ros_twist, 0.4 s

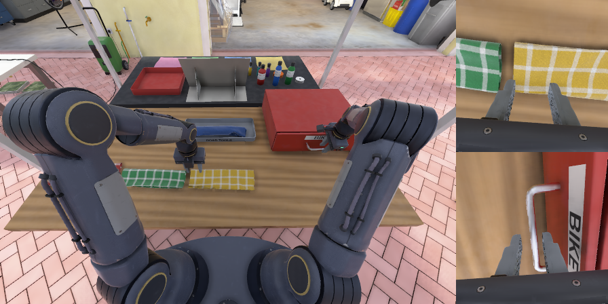R 552 -449 90, 21 -1 -98, 98 0 21, 26. L 434 142 87, 0 0 -100, 0 -100 0, 42. Base. Head 0 52. Camera 49 -1 692, 62 0 -78, 0 -100 0

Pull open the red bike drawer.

right_twist: {linear: {x: 0.004, y: -0.001, z: -0.024}, angular: {x: 0.01, y: 0.00, z: 0.00}}
right_gripper: {position: 0.026}
left_twist: {linear: {x: 0.000, y: 0.000, z: 0.000}, angular: {x: 0.00, y: 0.00, z: 0.00}}
left_gripper: {position: 0.042}
cmd_vel: {linear: {x: 0.000, y: 0.000}, angular: {z: 0.000}}
head: {pan: 0.00, tilt: 0.00}
